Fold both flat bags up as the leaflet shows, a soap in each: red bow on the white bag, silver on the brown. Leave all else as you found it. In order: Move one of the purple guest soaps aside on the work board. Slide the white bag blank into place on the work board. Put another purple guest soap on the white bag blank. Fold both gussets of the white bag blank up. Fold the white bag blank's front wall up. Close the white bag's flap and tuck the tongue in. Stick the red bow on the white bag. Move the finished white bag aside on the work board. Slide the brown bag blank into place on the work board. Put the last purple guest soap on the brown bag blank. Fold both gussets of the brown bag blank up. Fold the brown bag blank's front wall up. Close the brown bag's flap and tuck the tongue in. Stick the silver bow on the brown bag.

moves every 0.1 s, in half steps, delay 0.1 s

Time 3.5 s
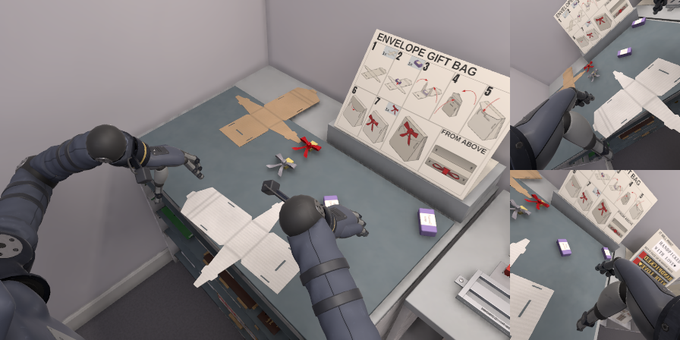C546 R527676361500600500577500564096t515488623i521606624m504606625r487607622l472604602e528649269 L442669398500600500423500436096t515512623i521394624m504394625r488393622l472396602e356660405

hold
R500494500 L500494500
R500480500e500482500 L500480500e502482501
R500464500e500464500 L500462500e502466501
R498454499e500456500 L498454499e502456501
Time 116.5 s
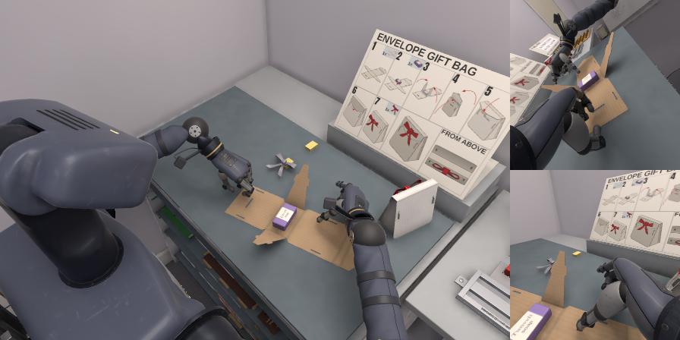C546 R535703409455574550552476582071t515488623i515604624m506543574r490541566l479539559e543685285 L473709424512599493416514552016t517475606i517432607m506456575r490460566l478461559e375674416

Rt500499500i501503499m500500501
Rt500494497i502510496m499504512r500499505l500500502
Rt498486492i503516492m498527534r498509529l500500517
Rt501481488i504520487m498565537r496543547l497519540
Rt502483487i504518486m499577518r497581533l493561538
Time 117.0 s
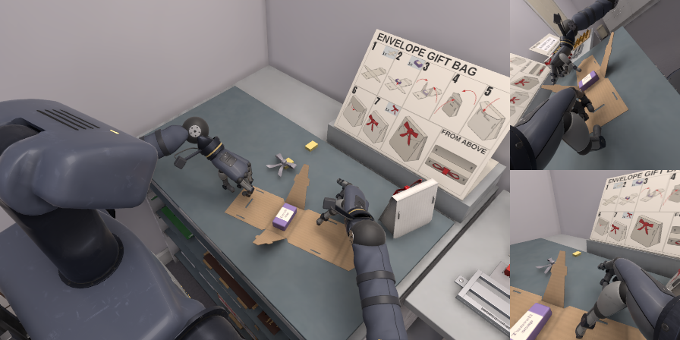C546 R535702409455574550552475582095t514477618i517615620m505558602r489543587l479538572e543685285 L473709424512599493416514552016t517475606i517432607m506456575r490460566l478461559e375674417

Rt500490491i503511490m500554499r498578506l490582505
Rt500496495i502505494m500523494r501546489l491562483
Rt498499498m500509496r501516491l498528480
Rt500499499r501505497
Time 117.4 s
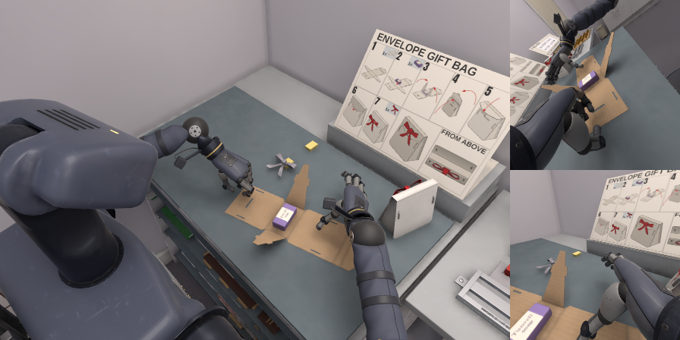C546 R535702409455574550552475582096t515464607i521629608m504626610r487628606l468621588e543685285 L473709424512599493416514552016t517475606i517432607m506456575r490460566l478461559e375674417

R498510499m500503498 L498506499
R496528500498500499500 L495518497
R494538501497498501500 L495524497
R497534501 L497522498
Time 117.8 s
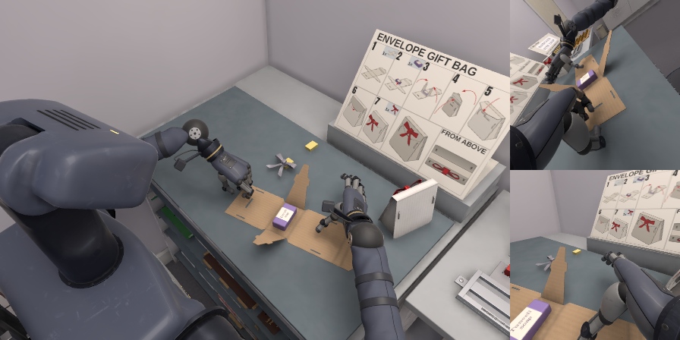C546 R535706409455574550551476582096t515463606i521629607m504630608r487631604l469625584e542686285 L473712424512599493416514552016t517475606i517432607m506456575r490460566l478461559e375674416

R500522500 L505514496498500499500
L516506489
L518494490496500495500
L508478495493500486500
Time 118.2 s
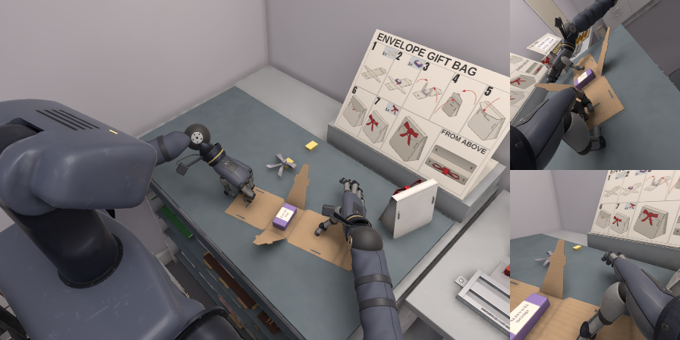C546 R535710409454574549551477583096t517463606i521629607m504630608r487631604l469625584e542686285 L475714422513599492416516552016t517476607i517431607m506456575r490460566l478461559e376676415

Rt498501501 L503460499486500474500t500499500
Rt497501501 L502446497479500465500
L509440494474500462500
Rt498501501 L515436491474500462500t500498499
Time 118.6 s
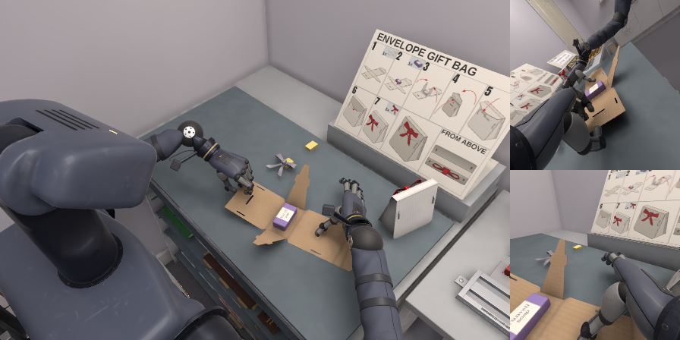C546 R535709409454574548551477583096t515463606i521629607m504630608r487631604l469625584e542686285 L476703421535591479422541548017t517476607i517431607m506456575r490460566l478461559e373678412

Rt498501501 L524436485478500467500
L532438480484500473500
L537444476489500481500t500498500
L542452475
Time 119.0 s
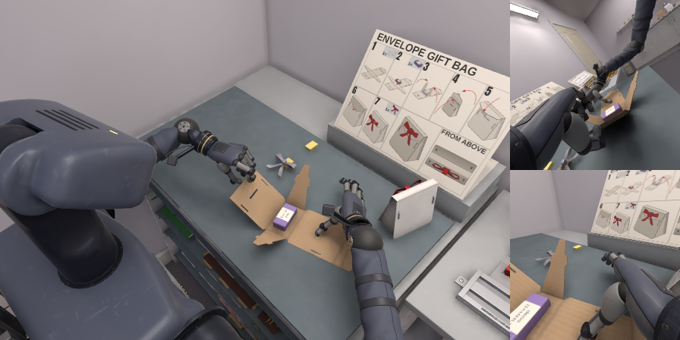C546 R535709409454574548551477583096t516463606i521629607m504630608r487631604l469625584e542686285 L483689417552579468432561542015t517474606i517431607m506456575r490460566l478461559e375682409

L528460482t500499501
L500468500498500496500
Rt497501501 L466494523496500495500t500501500
L436532540496500495500t500501500
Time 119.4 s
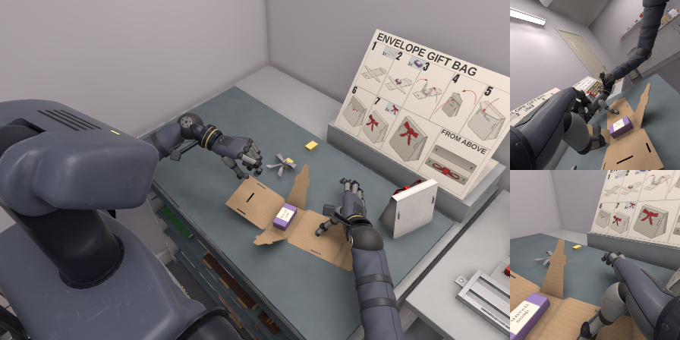C546 R535710409454574549551477583096t516463606i521629607m504630608r487631604l469625584e542686285 L485683416554578467434563541014t517473606i517431607m506456575r490460566l478461559e377682411

L429562544495500492500
L440576538493500488500t500501500
L463562524494502491500
L485532509496502495500
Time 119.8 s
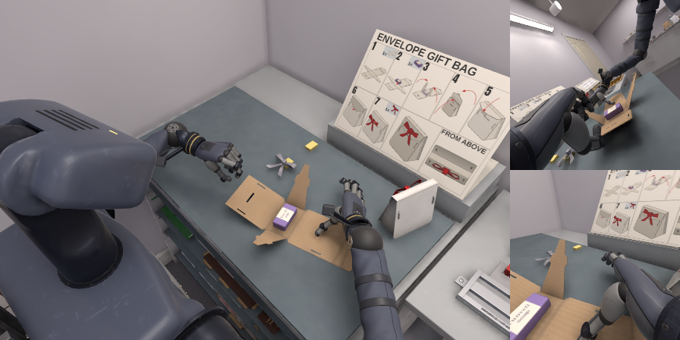C546 R535709409454574548551477583096t515463606i521629607m504630608r487631604l469625584e542686285 L472695424559573464438569538015t517474606i517431607m506456575r490460566l478461559e371684405

Rt497502501
hold
hold
L502522501500500500500e501502498
